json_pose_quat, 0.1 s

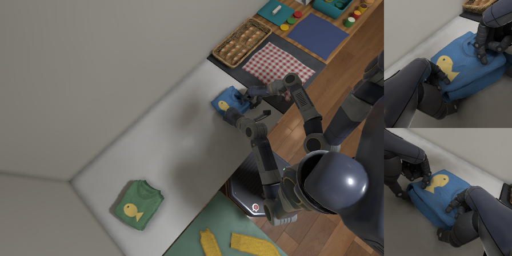R 384 -93 19, 1 40 -92, 94 32 15, 21, tips 16 21 124, 16 72 125, 6 44 73, -10 40 65, -21 39 58. L 395 14 18, 13 -16 -98, -98 14 -15, 21, tips 15 -21 124, 15 -72 125, 6 -43 73, -10 -40 65, -21 -39 58. Base. Camera 247 420 930, 27 -23 -94, -72 -69 -4
{"right": {"position": [0.384, -0.093, 0.019], "rotation": [0.112, -0.559, -0.804, -0.171], "gripper": 0.021, "thumb": [0.016, 0.021, 0.124], "index": [0.016, 0.072, 0.125], "middle": [0.006, 0.044, 0.073], "ring": [-0.010, 0.040, 0.065], "little": [-0.021, 0.039, 0.058]}, "left": {"position": [0.395, 0.014, 0.018], "rotation": [0.004, 0.649, -0.754, 0.105], "gripper": 0.021, "thumb": [0.015, -0.021, 0.124], "index": [0.015, -0.072, 0.125], "middle": [0.006, -0.043, 0.073], "ring": [-0.010, -0.040, 0.065], "little": [-0.021, -0.039, 0.058]}, "base": [0.000, 0.000, 0.000]}

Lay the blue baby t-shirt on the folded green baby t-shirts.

{"right": {"position": [0.387, -0.092, 0.017], "rotation": [0.116, -0.561, -0.803, -0.166], "gripper": 0.009, "thumb": [0.016, 0.031, 0.122], "index": [0.016, 0.062, 0.123], "middle": [0.006, 0.044, 0.070], "ring": [-0.010, 0.040, 0.062], "little": [-0.020, 0.039, 0.056]}, "left": {"position": [0.398, 0.013, 0.017], "rotation": [0.008, 0.649, -0.754, 0.102], "gripper": 0.009, "thumb": [0.016, -0.032, 0.122], "index": [0.016, -0.062, 0.123], "middle": [0.006, -0.043, 0.070], "ring": [-0.010, -0.040, 0.062], "little": [-0.021, -0.039, 0.057]}}
